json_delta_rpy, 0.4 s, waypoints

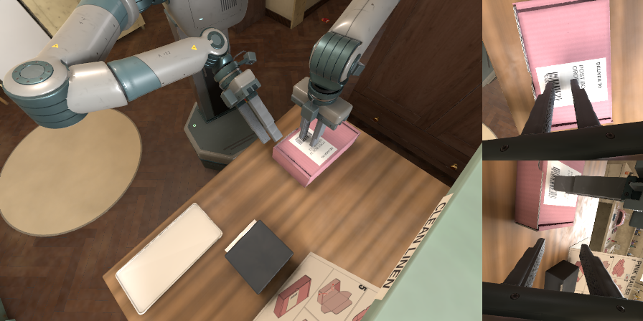R 619 -113 130, 81 15 -56, 55 11 83, 58. L 656 -4 84, 4 1 -100, 98 18 4, 27. Base. Camera 870 -313 633, -41 18 -89, 51 86 -6

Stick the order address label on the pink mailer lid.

{"right": {"position": {"x": 31.7, "y": -65.3, "z": 29.6}, "rotation": {"roll": -1.3, "pitch": 9.7, "yaw": -0.1}, "grip": 0.47}, "left": {"position": {"x": -1.9, "y": -0.4, "z": -14.0}, "rotation": {"roll": -0.1, "pitch": 0.3, "yaw": 0.0}}}
